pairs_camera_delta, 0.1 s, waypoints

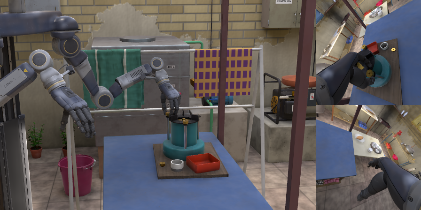R -251 77 1289, 0 97 26, 88 12 -46, 96, tips 15 -12 123, 21 106 124, 4 106 125, -13 107 122, -28 104 102. L 51 38 1932, 1 96 26, -61 -21 77, 32, tips 16 -23 124, 24 -70 126, 6 -70 125, -10 -40 66, -21 -39 59. Base. Camera 735, -1 -97 -26

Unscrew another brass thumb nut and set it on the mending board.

R: position x=+0 y=+0 z=+0 | L: position x=+0 y=-1 z=+0 rotation rx=-0.1 ry=+14.9 rz=+4.2 grip=-1 thumb thumb_x=-1 thumb_y=-1 thumb_z=+1 index index_x=+0 index_y=-1 index_z=+0 middle middle_x=+0 middle_y=-1 middle_z=+0 ring ring_x=+0 ring_y=+0 ring_z=+0 little little_x=+0 little_y=+1 little_z=+0 | base forward=+0 left=+0 turn_left=+0.0
